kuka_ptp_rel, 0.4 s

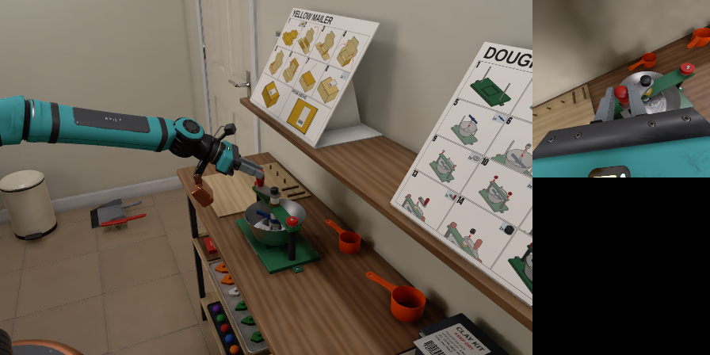R joints -17 1 108 -59 27 -110, 819 142 200, 84 -14 -52, -17 -99 0, 23. Base. Camera 557 -899 722, 23 86 -45, 96 -27 -2

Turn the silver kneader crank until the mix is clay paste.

PTP_REL {A1 5.41, A2 4.99, A3 -6.18, A4 6.87, A5 -3.57, A6 -9.41}
GRIP(17.3)
SET_base({forward -0.1, left 0.1, turn_left 0.04})
